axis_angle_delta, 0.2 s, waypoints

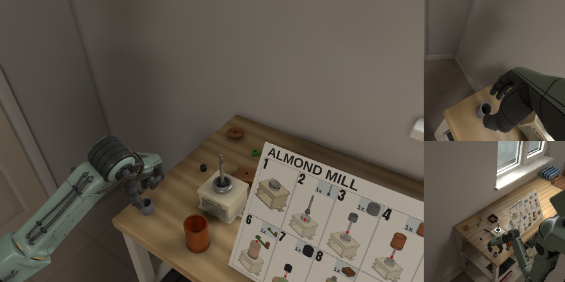R 468 -90 64, 0 0 -100, 94 33 0, 50, tips 20 21 149, 31 91 150, 8 91 150, -13 49 80. Camera 24 -589 727, 66 42 -62, 49 -87 -6

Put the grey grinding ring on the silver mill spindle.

position: -0.4 0.1 -2.4; rotation: -0.73 -0.42 -0.54 0.1; gripper: 4.0; thumb: 0.0 0.6 0.0; index: 0.0 -0.5 0.0; middle: 0.0 -0.5 0.0; ring: 0.0 0.0 -0.1
